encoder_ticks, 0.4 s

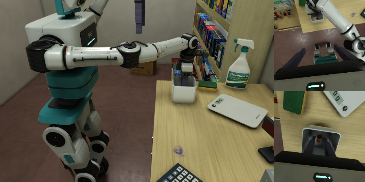R joints 86 -13 -81 29 -101 91 -138, 585 29 41, 0 0 -100, 0 -100 0, 35. L joints 145 14 -107 83 -37 97 -116, 371 39 359, 0 0 -100, 0 -100 0, 128. Torso joints 392. Camera 471 -875 573, -11 85 -51, 99 12 -2
3024,1904,1128,2381,901,3088,474,35,3703,2209,828,2990,1623,3153,723,128,392

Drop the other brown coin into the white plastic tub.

3077,1900,1145,2374,921,3135,471,35,3703,2210,828,2991,1623,3153,723,128,392
